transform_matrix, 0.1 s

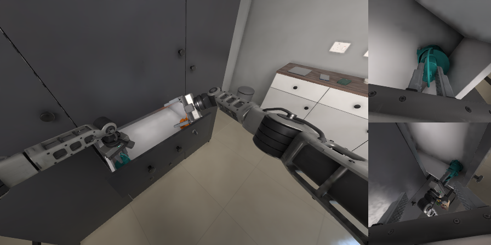R 574 108 256, -10 88 -46, -47 -45 -76, 94. L 436 332 87, 0 0 -100, -91 40 0, 24. Base. Head 6 42. Camera 123 8 624, 74 7 -67, 10 -100 0
right matrix: 0.879 -0.467 -0.099 0.574 -0.139 -0.449 0.883 0.108 -0.456 -0.762 -0.459 0.256; gripper: 0.094
left matrix: -0.405 -0.914 0.002 0.436 -0.914 0.405 0.001 0.332 -0.001 -0.001 -1.000 0.087; gripper: 0.024
base: 0.000 0.000 0.000
head: 0.098 0.733

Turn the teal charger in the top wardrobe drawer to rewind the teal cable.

right matrix: 0.879 -0.466 -0.099 0.574 -0.138 -0.449 0.883 0.108 -0.456 -0.762 -0.459 0.256
left matrix: -0.180 -0.984 0.001 0.437 -0.984 0.180 0.001 0.333 -0.001 -0.001 -1.000 0.088; gripper: 0.000
head: 0.097 0.733
